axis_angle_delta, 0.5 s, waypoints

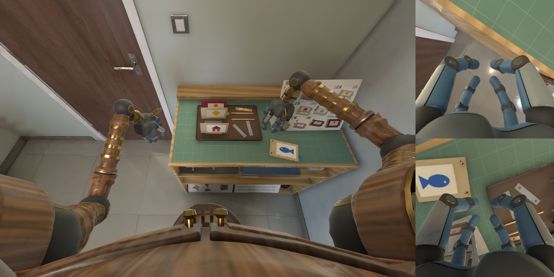R 603 -368 93, -19 17 -97, 90 42 -10, 41, tips 0 -31 179, 31 0 179, 0 30 179, -30 0 179. L 612 280 34, 14 -25 -96, -29 -94 20, 40, tips 0 30 179, 30 0 179, 0 -29 179, -30 0 179. Base. Camera 103 -3 849, 50 -1 -87, -3 -100 0

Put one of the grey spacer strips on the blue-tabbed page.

right position: 4.9 8.7 -2.0; rotation: -0.24 -0.45 0.86 28.6; gripper: 4.2; thumb: 0.0 0.0 0.0; index: 0.0 0.0 0.0; middle: 0.0 0.1 0.0; ring: -0.1 0.0 0.1
left position: 0.0 0.1 0.0; rotation: -0.58 -0.81 0.09 0.1; gripper: 4.1; index: 0.0 0.0 0.0; middle: 0.0 0.0 0.0; ring: -0.1 0.0 0.0
base: 0.0 0.0 0.0
